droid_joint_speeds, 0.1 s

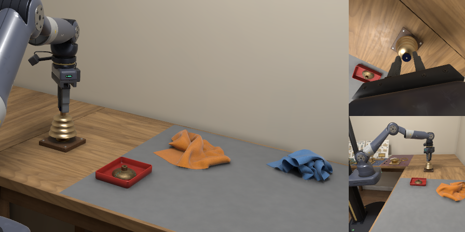R joints -6 60 39 0 81 58, 684 71 920, 0 0 -100, 79 62 0, 33. Torso joints 463. Base. Camera -688 -541 1403, 93 19 -31, 22 -97 8

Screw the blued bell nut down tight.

[0.00, -0.01, 0.02, 0.00, -0.01, -2.11, 0.70, 0.000, 0.000, 0.000, 0.00]
